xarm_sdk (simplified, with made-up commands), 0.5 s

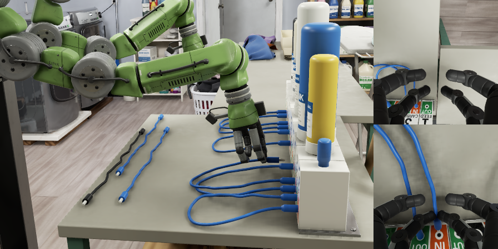R 675 -99 37, 26 -2 -97, 7 100 0, 26, tips 18 -21 130, 18 21 130, -18 10 145, -18 -8 144. L 483 398 134, 30 0 -96, 0 100 0, 26, tips 18 21 131, 18 -21 130, -18 -16 146, -18 16 146. Base. Camera 709 -1188 463, -17 94 -29, 98 17 -4
right.set_servo_cartesian([674.8, -99.4, 36.5, -179.7, 15.1, 176.0])
right.set_gripper_position(178)
right.move_thumb(18.4, -21.4, 130.4)
right.move_index(18.4, 21.0, 130.3)
right.move_middle(-18.4, 9.6, 145.0)
right.move_ring(-18.4, -7.7, 144.2)
left.set_servo_cartesian([483.3, 398.4, 134.1, -179.9, 17.2, 179.9])
left.set_gripper_position(177)
left.move_thumb(18.4, 21.0, 130.7)
left.move_index(18.4, -21.2, 130.5)
left.move_middle(-18.4, -16.1, 146.4)
left.move_ring(-18.4, 16.5, 146.3)
base.move(0.0, 0.0, 0.0)

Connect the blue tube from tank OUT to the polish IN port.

right.set_servo_cartesian([689.2, -99.3, 39.0, -179.5, 13.5, 176.1])
right.set_gripper_position(177)
right.move_thumb(18.4, -20.8, 130.6)
right.move_index(18.4, 21.4, 131.1)
right.move_middle(-18.4, -7.1, 137.6)
right.move_ring(-18.4, 11.5, 133.8)
left.set_servo_cartesian([483.7, 398.5, 133.9, -180.0, 17.2, 179.9])
left.set_gripper_position(176)
left.move_thumb(18.4, 21.2, 131.0)
left.move_index(18.4, -20.8, 130.5)
left.move_middle(-18.4, -16.3, 146.1)
left.move_ring(-18.4, 16.8, 146.4)
base.move(0.2, 0.0, 0.0)
